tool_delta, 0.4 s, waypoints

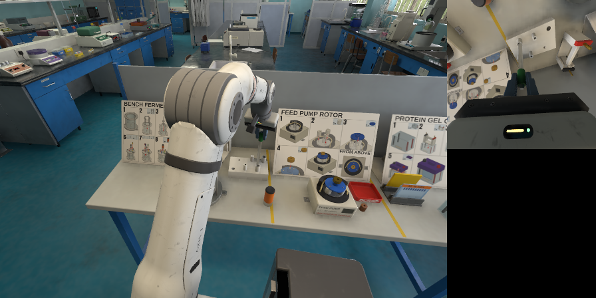R 147 450 679, 15 93 33, -91 0 41, 17. Base. Head -80 37. Camera 1458, 0 60 80, 100 0 0

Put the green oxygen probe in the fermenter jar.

R534560403483500457492 B500500500
